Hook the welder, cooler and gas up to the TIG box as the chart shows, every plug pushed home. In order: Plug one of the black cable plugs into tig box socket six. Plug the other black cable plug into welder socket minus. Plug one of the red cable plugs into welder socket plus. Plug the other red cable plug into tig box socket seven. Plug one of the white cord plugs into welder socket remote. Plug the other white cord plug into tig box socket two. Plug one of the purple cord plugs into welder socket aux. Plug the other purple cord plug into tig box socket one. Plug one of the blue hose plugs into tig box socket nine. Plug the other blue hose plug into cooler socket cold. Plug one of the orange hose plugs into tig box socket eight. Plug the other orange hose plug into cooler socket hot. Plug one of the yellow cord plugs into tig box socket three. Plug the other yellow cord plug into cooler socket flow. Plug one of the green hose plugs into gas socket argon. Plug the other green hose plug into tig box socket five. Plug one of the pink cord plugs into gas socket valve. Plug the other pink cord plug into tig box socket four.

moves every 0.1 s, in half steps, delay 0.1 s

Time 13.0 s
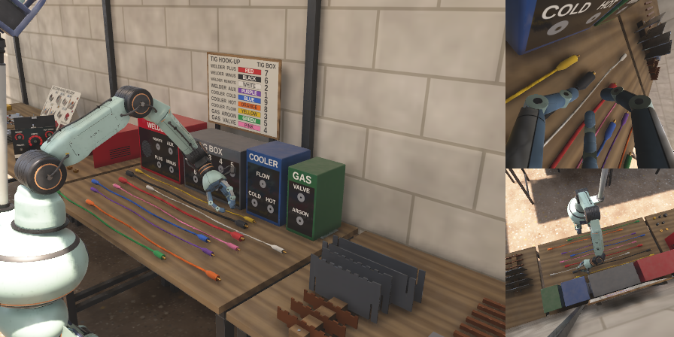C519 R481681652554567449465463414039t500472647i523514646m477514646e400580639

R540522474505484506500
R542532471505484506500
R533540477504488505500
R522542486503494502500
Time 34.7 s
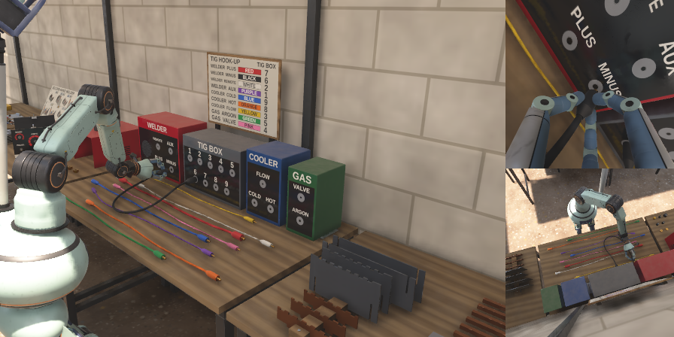C519 R398681750556533576580457459018t500482645i511507644m483511646e361583663

hold
hold
R504502512500504500500
R507504522500506500500t499529482i475486481m536474467
R507504517500504500500
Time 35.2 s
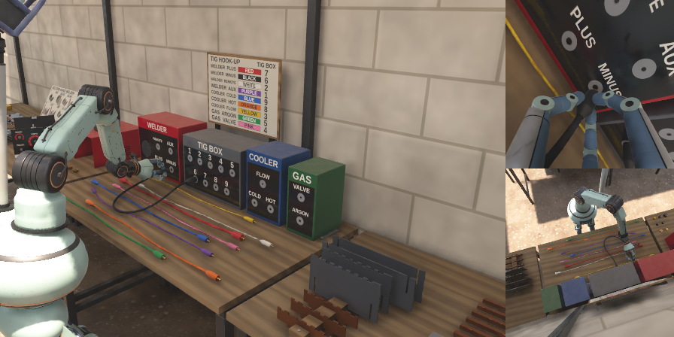C519 R398681751557533575580457458018t500482645i511507644m483511646e360584664

R505502506
R505502503
R507502505
R508500506499500502500
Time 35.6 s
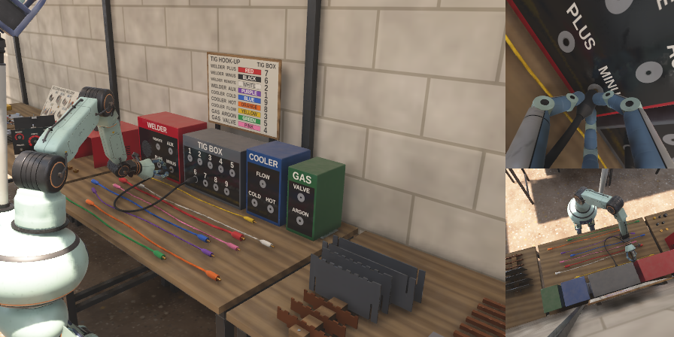C519 R400682754559533574579457456018t500483645i511507644m484512646e360586664

R507496507498500503500
R511498512
R514500515t499529481i476486482m535474468
R517500517
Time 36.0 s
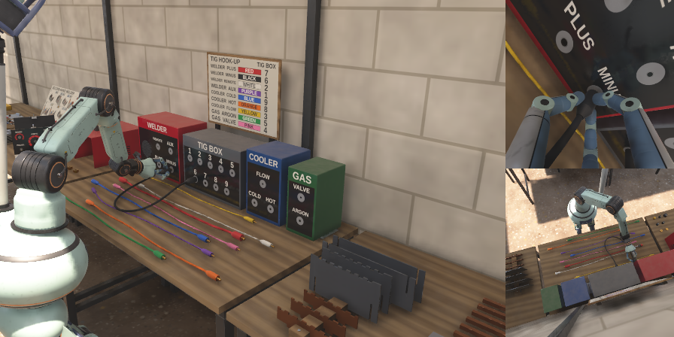C519 R401682755558534574580458457018t500483645i511507644m483512646e361586664

R522500521t499528482
R522502521t500527483i471483475m536477470
R519504518
R518504520
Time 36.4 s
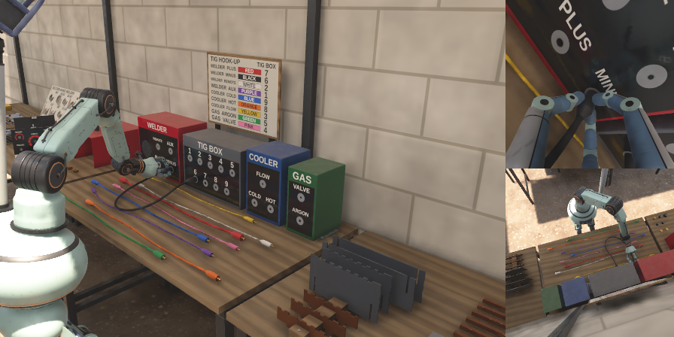C519 R402682756558534574580458457017t500483645i511507644m483511646e362586664

hold
hold
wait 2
R510502510
R502500501t500521488i478487483m529482480
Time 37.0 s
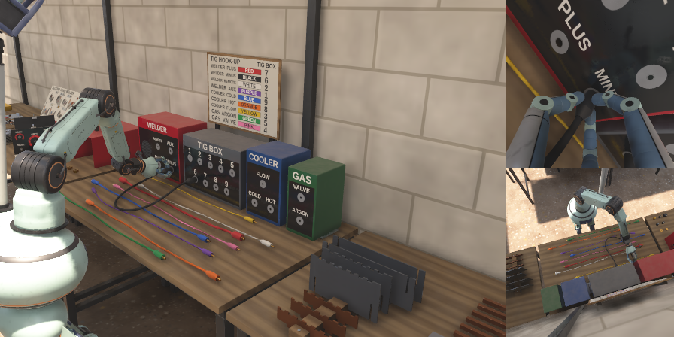C519 R402682756558534574580458457017t500482645i510506643m483511646e362586664

R500500500t500508497i492495495m511493495
Rt500499500i501500500m499500500
R502500501500500500500t500497500i502502500m497501500
Rt500496500i504503500m496502500
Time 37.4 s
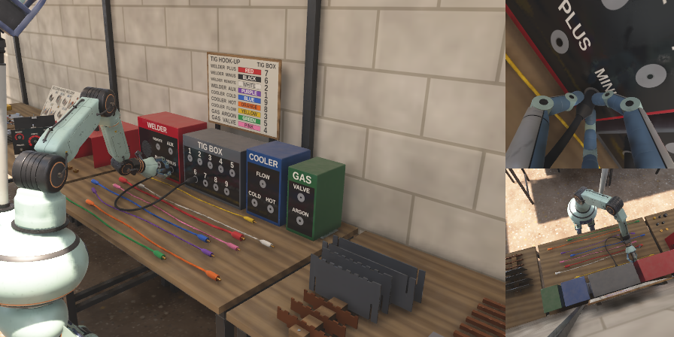C519 R402682756558534574580458457019t500481645i511506644m482511646e362586664

Rt500492501i511507502m494503500
Rt500491501i511507502
Rt500495501i509505502
Rm499500500
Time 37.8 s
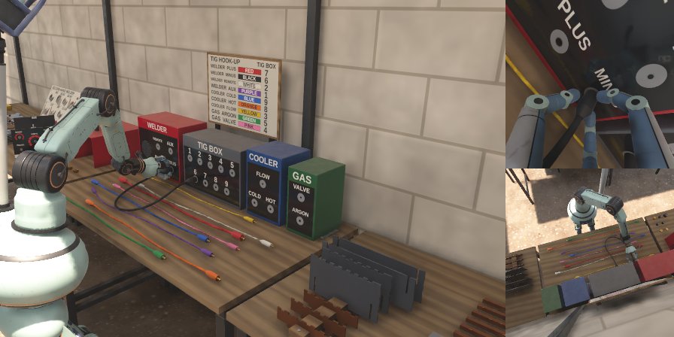C519 R402682756558534574580458457035t500473646i520512645m477514647e362586664

Ri502501501
R495498497
R482488480
R469476461500498500500
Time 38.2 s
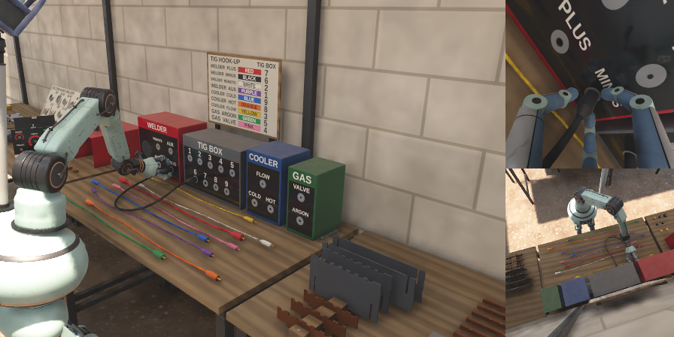C519 R402682756558534574580458457041t500471646i524514646m476515647e361585664

R453464438497490500500
R444460426493480503500
R452470437491466506500
R465488456485456507500t500504500i496498500m504497500
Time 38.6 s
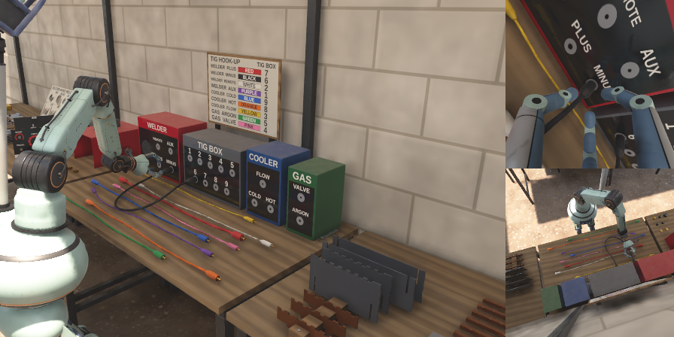C519 R392675744552537577583457464041t500471646i524514646m476514647e359573658

R474498467484450506500
R476500471484450506500t500504500i496498500m504497500
R476500471482450505500i497498499m504498499
R477500474482448502500t500513495i485491492m516491492
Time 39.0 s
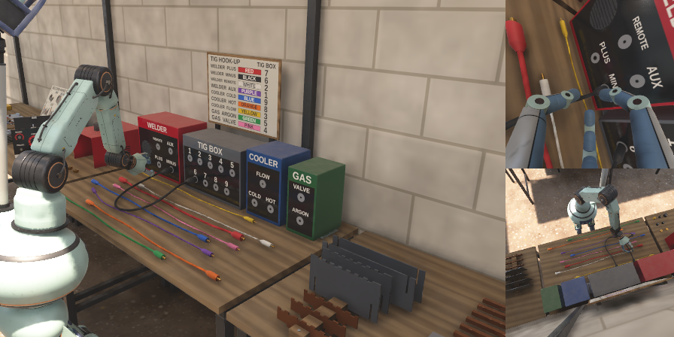C519 R385673735522547586591459500033t500475646i521512646m479512647e366563648

R477502474483448500500t500505498i494496497m507496497
R478502472484448498500t500513494i484491492m516491491
R478500472482448497500t500494503i508504504m492505504
R477500474483450496500i509505505
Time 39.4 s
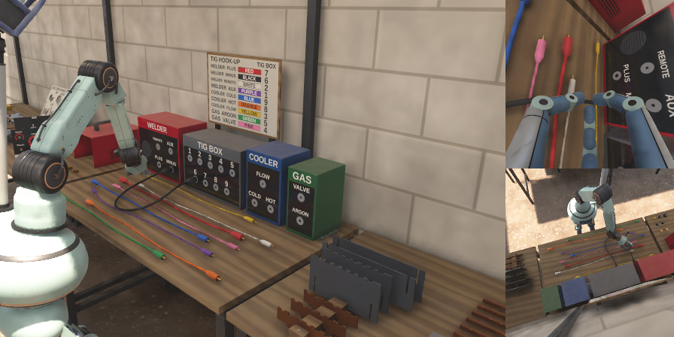C519 R379673729490558581584461538011t500484643i511506642m490506642e372559642

R477502474485448494500m488507506
R477504474484448491500
R475512480484450491500
R470524486487454491500
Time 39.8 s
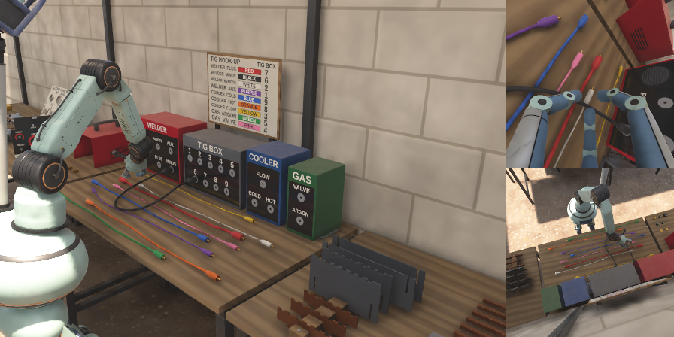C519 R373674723465568565560463571028t500478646i519511646m481511646e375558639

R471534499490468493500
R478536511495484497500
R487524508
R496508502500498500500
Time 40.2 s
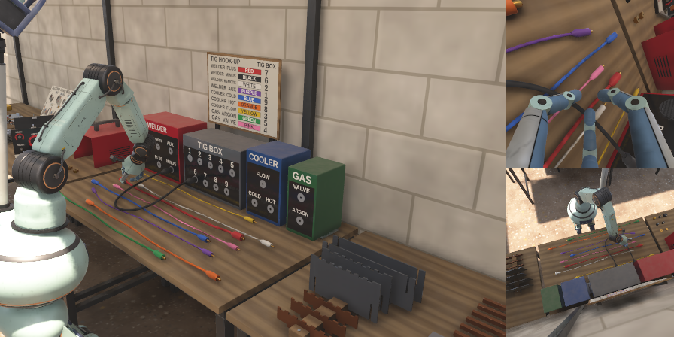C519 R367680723455574550540466585029t500477646i520511646m481511646e375563644

hold
hold
hold
R487502515
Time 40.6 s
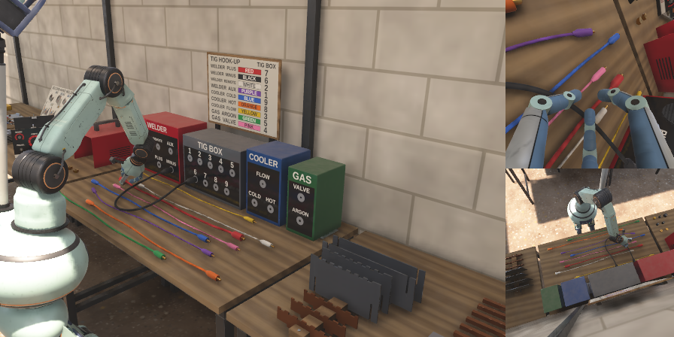C519 R366681723455574550539466586029t500477646i520511647m481511646e375564645

R471508531500498500500
R460516543498498499500
R455526547498498499500
R460536543
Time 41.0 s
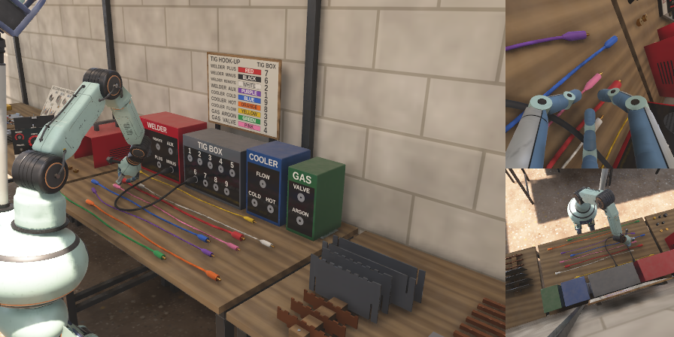C519 R359684730454574549538467586029t500477646i520511647m481511646e372567648

R471544531
R486540517
R494528505
R500514500
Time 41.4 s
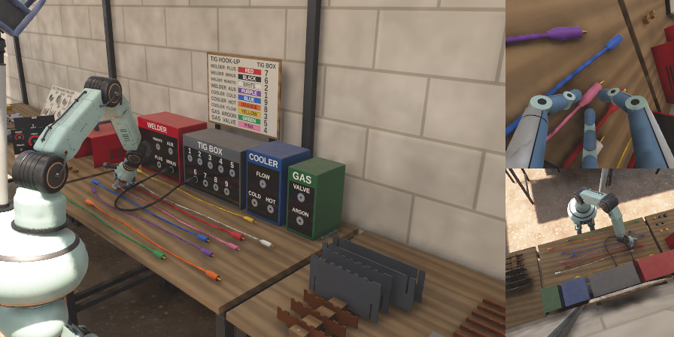C519 R354693736454575548537467587029t500477646i520511647m481511646e370575655

hold
hold
Rt500498501
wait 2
R499508502t500510501i490494500m509494500
R498512503
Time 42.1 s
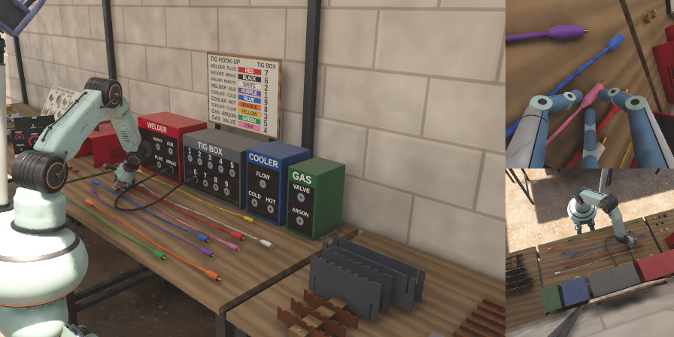C519 R354693736454574549538467586028t500479646i520511647m481512646e370576656

R499512504t500503501i496498500m503498500
Rt500502498i493497496m505495497
R500510503i493497496m506495496
Ri494497497m505495497
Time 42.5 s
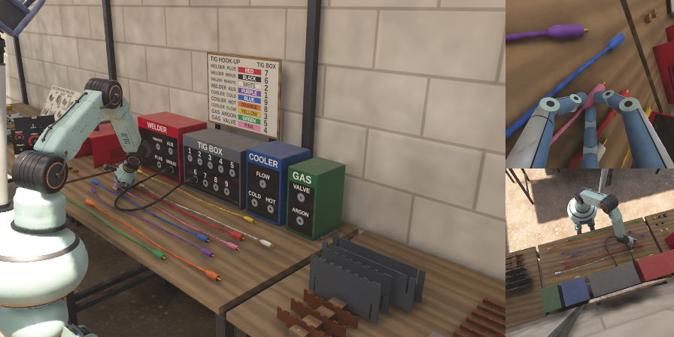C519 R354694736454574549538467586013t500487646i513508647m487509646e370576657

hold
R500508500i493497497
R500498500
R499488502
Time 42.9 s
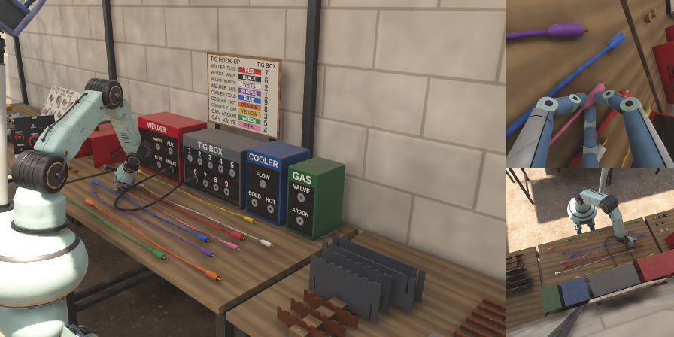C519 R354694736454574549537466586013t500487645i514507646m488508646e370577657

R491482509i495498497
R483484517t500504499i499499499m506496497
R474488530t500505498i500499500m507495496
R466492542
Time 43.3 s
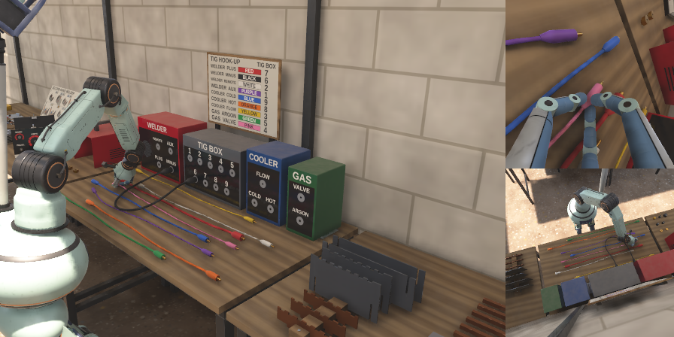C519 R352691738454574549537467586010t500486645i509505644m488508646e368575656

R456494552i501500501m505495497
R447496561m504495498
R444502566
R446504567500500500500i500499500m505494497
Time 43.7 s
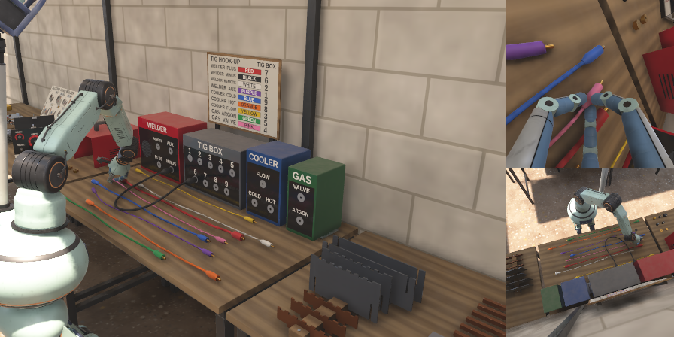C519 R342690749454574548537467587009t500487645i510505645m489508646e362579660

R452506557t500506497i498498499m506492496
R461508546t500505498i500499500m505493497
R471512534501500498500i501500500m504494497
R481516523t500506497i500499500m505493496
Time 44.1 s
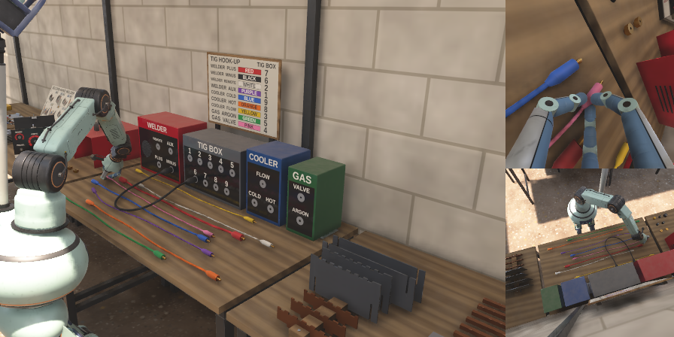C519 R331691762454574548537467587009t500487645i510505645m489507646e356587666

R489512512t500505498i497499499m504495497
R495508504i498500499
R499504502
Ri498499499
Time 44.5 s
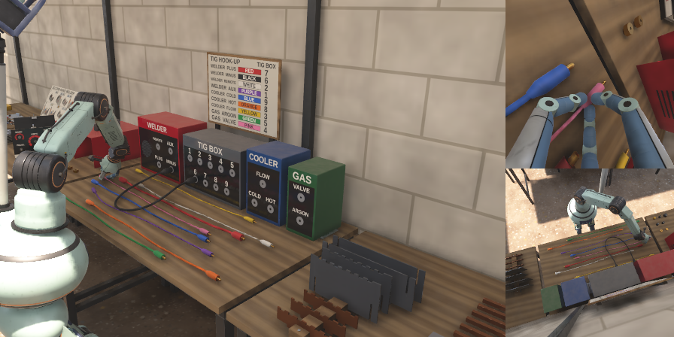C519 R329693765454574549537466587010t500487646i510505645m488507646e354591668

hold
Ri498498499
Rt500503499m504497498
Rt500501500i499500500m501499500
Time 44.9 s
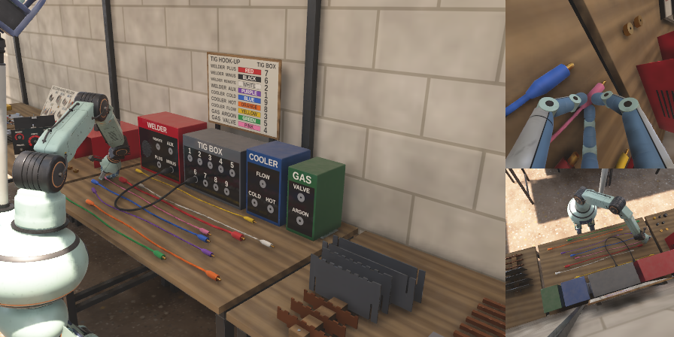C519 R329693765454574549537466586010t500487646i510506645m488507646e354591668

Rt500499500i501501500m499501500
R500502500t500497500i503502500m497501500
Rt500495500i505503500m495502500
Rt500490500i509505501m492504500
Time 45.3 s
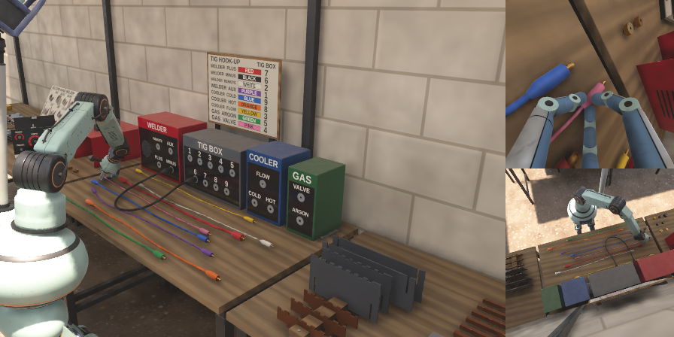C519 R329693765454574549537466586012t500486646i511506645m487508646e354591668

Rt500489501m492504501
Rt500489502i505503502m492504501
Rt500490502i503502501m493503501
Rt500491502m494503501
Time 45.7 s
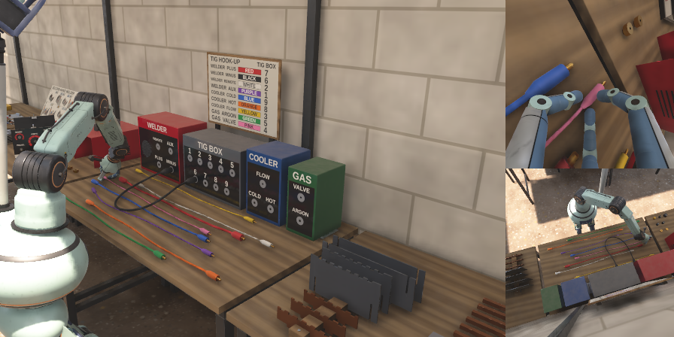C519 R329693765454574549537466586027t500479645i519511646m481511646e354591668

R501498498t500488502i504503500m491504501
R505478493t500488502m491504501
R512452486t500489502
R525422476t500500501m501500500
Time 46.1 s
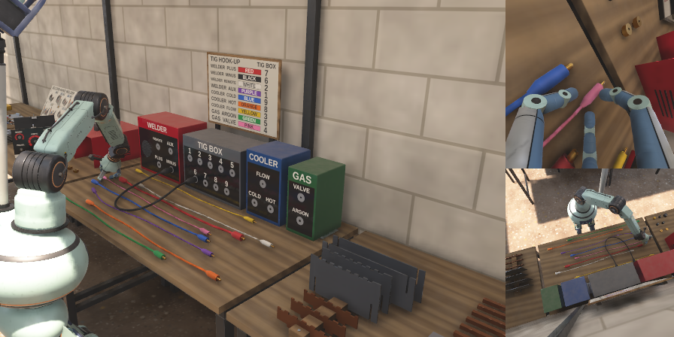C519 R329691765454574549537466586042t500468647i522513646m474515647e354589667

R540406464500500503500t500506500m504498500
R565422453502502504500t500507499
R585450442504504505500
R597464436505506506500
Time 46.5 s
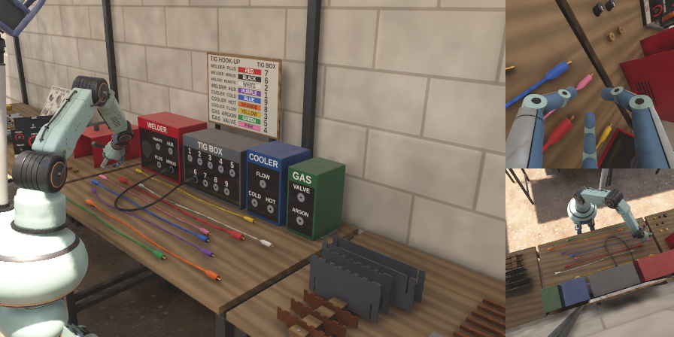C519 R338674757454573550538466586042t500470647i524514646m475514647e359573658

R597472436505506506500t500501500m501500500
R597482439505506506500
R589494447505506506500
R549516476
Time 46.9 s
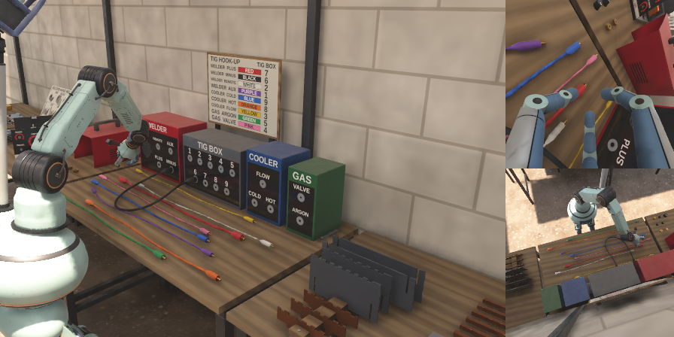C519 R360667743453569555544464582040t500472647i524514646m476514647e370564648

R509532504502502501500
R495526511
R497510505
hold
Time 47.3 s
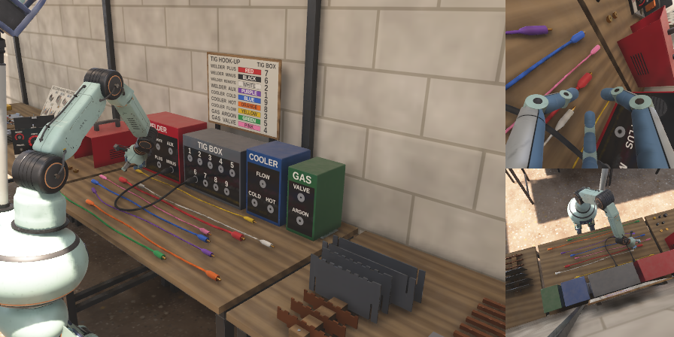C519 R366672741453567558546463581039t500472647i524514646m476514647e373567648

hold
hold
R487504515500498500500
R475508532500496500500
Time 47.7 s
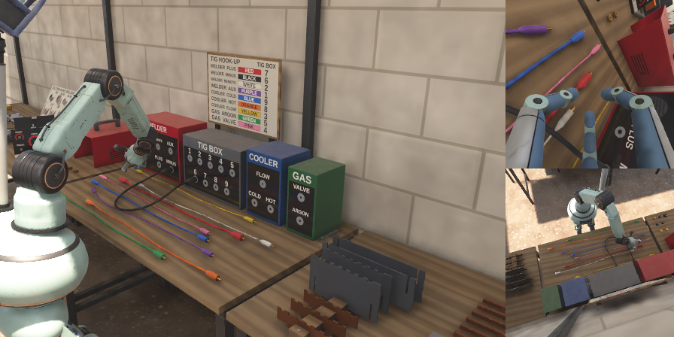C519 R366672741453567558546463581039t500472647i524514646m476514647e373567648

R467520543500496500500
R464532548500496500500
R467546543500496500500
R475558532500496500500
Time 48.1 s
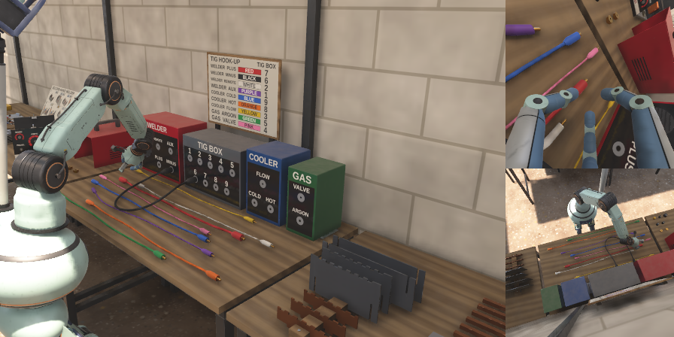C519 R359676750451567556544463582039t500472647i524514646m476514647e371574654

R483562520
R492560511
R497546505
R499530502
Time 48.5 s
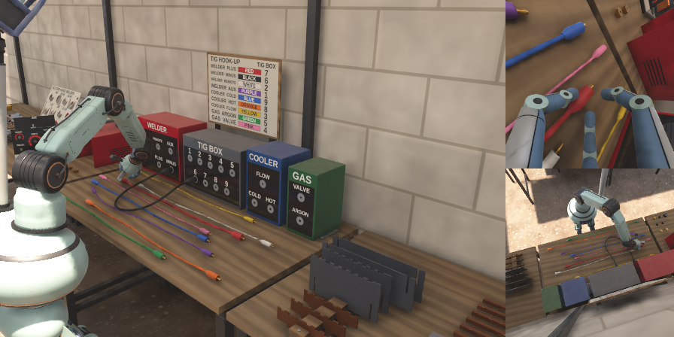C519 R355689755450567555542464583039t500472647i524514646m476514647e370585661

R500514500
hold
hold
hold
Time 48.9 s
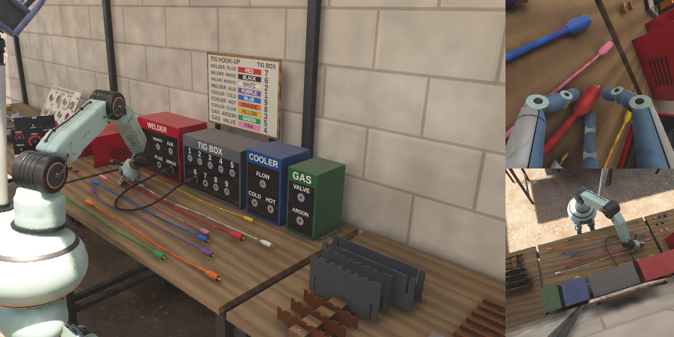C519 R354693755450567555542463583038t500474646i524514646m477515647e370588662

Rt500498501m499499500
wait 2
R498508499t500510500i490494500m509494500
R497510498t500505498i493495497m508495497
R497510500t500512495i484490492m516490492
Rt500515492i480488488m521486487
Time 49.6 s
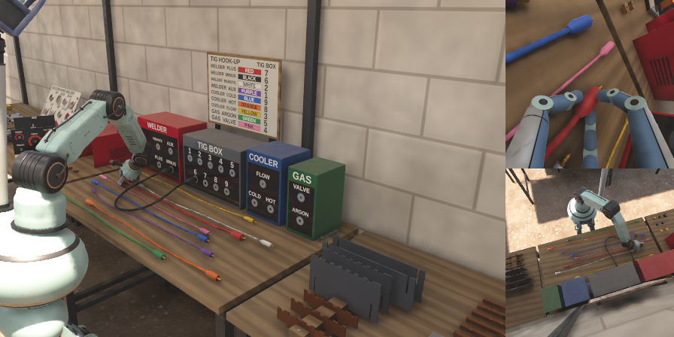C519 R354693755450567555542463583026t500480645i518510645m482512646e370588662

R500506500i480490489m519487489
hold
R498508499i481491490m516487490
hold
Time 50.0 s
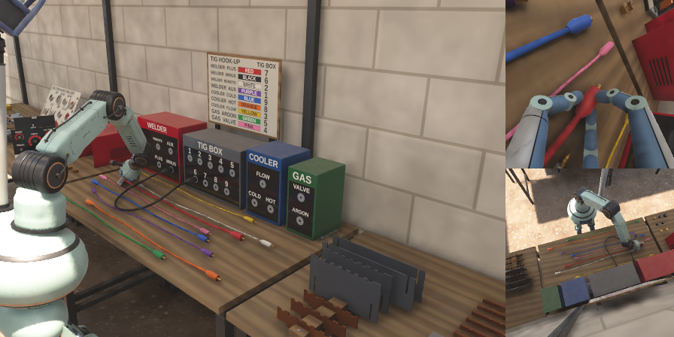C519 R354693755450566556542463583023t500480644i517510644m485512645e370588662

R498500499i482489491
R500490497
R505472493
R510456490t500513495i490493495m511487493
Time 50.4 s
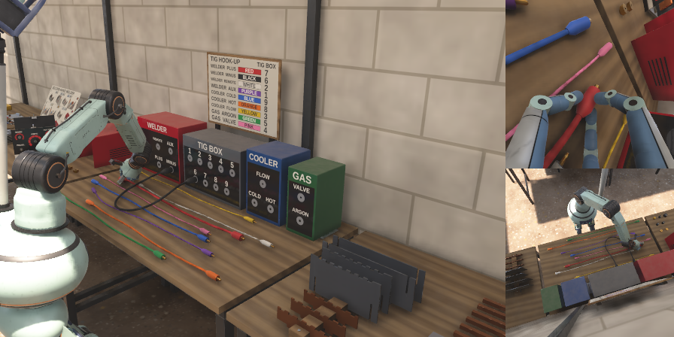C519 R354692755450567555542463583019t500480645i513508643m486511644e370587662

R512444486t500512495i496497498m509488494
R512448486
R507466493t500515493i495496497m512487492
Rt500517492i493494496m514485490
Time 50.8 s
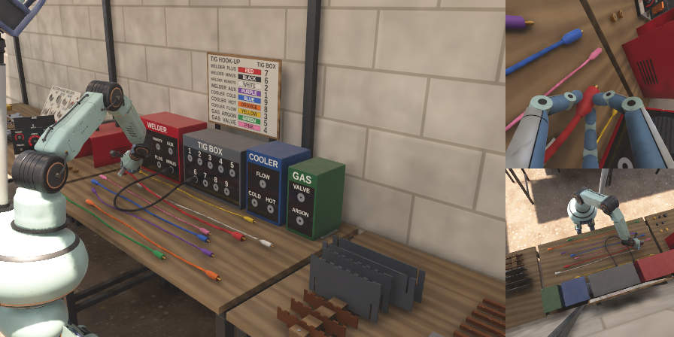C519 R356681752450567555542463583020t500479646i512507643m484511645e370579658

Rt500518491i492493495m515484489
hold
Rm514484489
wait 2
R506474495500506500500t500525485i484488488m523478480
R511448491502514501500t500529481i479485484m527476475
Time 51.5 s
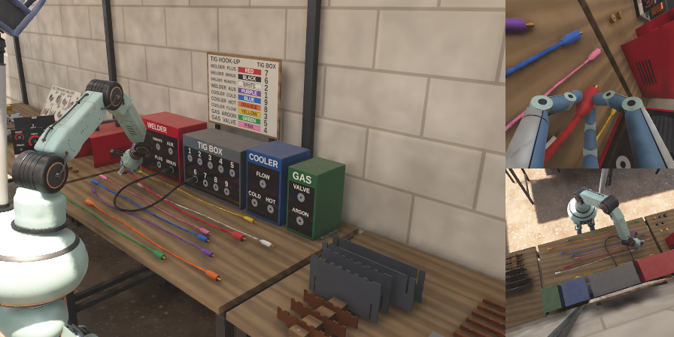C519 R356680752450567555542463583019t500479646i512507643m484510645e370578657

R511444491505528503500t500530481m528476475
R510456497508542503500
R507472500508548503500i480486485m528475474
R506484502508548503500
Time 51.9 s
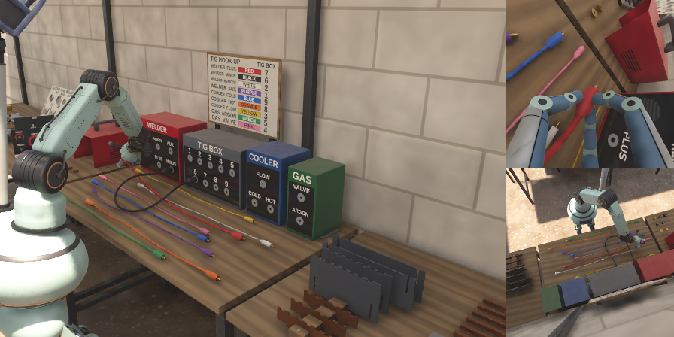C519 R359669751461563567559461571018t500480645i511507642m485510645e368567651

R506492502509544501500
R508498503507540500500t500530480i481486486
R507500505507540500500
R504500505508540499500
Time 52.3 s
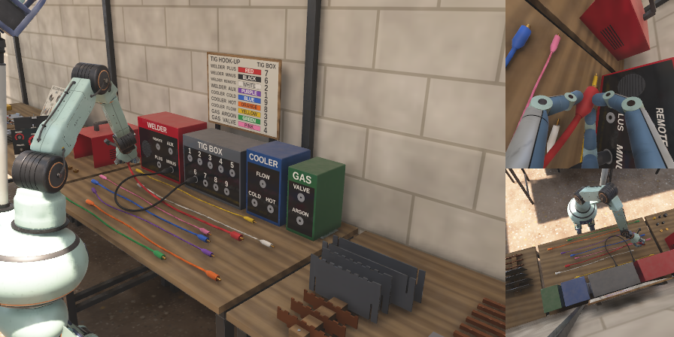C519 R361667752484558580579459545018t500480645i511507642m485510645e362562649

R507502505508540499500t500529482i482486487m527474474
R507502505508544499500
R505504506510548497500
R507506507511552495500
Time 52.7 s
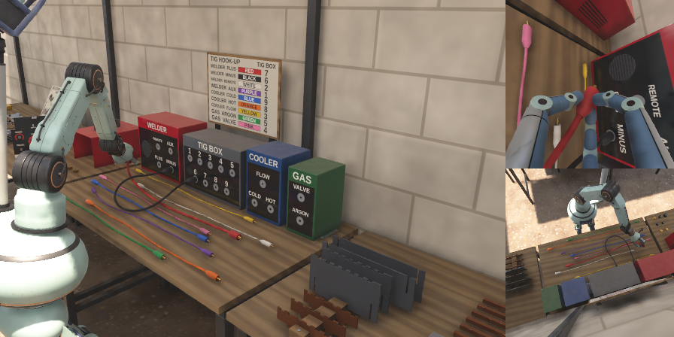C519 R363668753509553584589458517018t500480645i511507643m485510645e356562651

R507508507511552495500
R509512509510554493500i483486488
R513524516509554491500m527473473
R522536525507552493500
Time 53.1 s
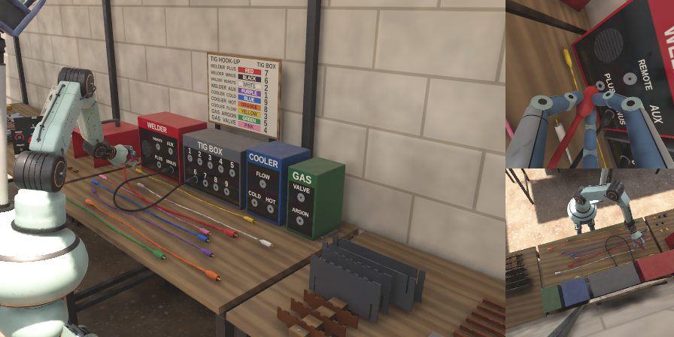C519 R365670754542546578587455479018t500481645i511507643m485510645e346569657

R544546546506540495500
R561550563505524496500i484487488m527472473
R556536556504512498500
R538516539
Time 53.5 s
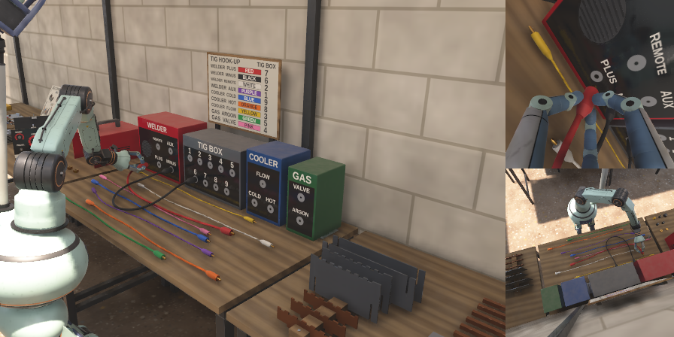C519 R374679763564541565576454454018t500480645i511506643m485510645e342586667

R519504518t499528482i485487489
R505500506
hold
Rt499529482i486488490m526471473
